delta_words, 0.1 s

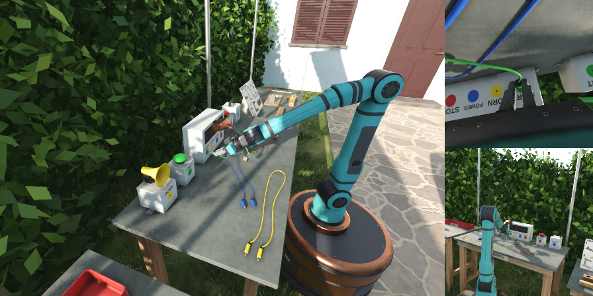R -17 561 889, -75 60 28, -35 -1 -94, 14. Camera 618, 1 51 86, 100 -1 0

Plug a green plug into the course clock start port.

R left 9 away 4 tipaway 0 close 13
